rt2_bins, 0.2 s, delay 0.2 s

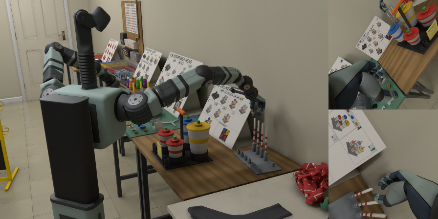R 627 -551 215, 1 1 -100, 86 -51 0, 21, tips 13 22 104, 20 56 106, 5 56 106, -8 34 55. L 534 140 228, 2 1 -100, -64 77 -1, 54, tips 13 -6 104, 18 -72 106, 3 -73 105, -10 -73 102. Base. Camera -1095 -905 813, 85 42 -31, 43 -90 -5

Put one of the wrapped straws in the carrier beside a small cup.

0 129 129 126 127 128 128 188 128 128 128 128 128 128 128 128 128 128 128 128 128 128 128 128 128 128 84 128 128 128 128 128 128 128 128 128 128 128 128 128 128 128
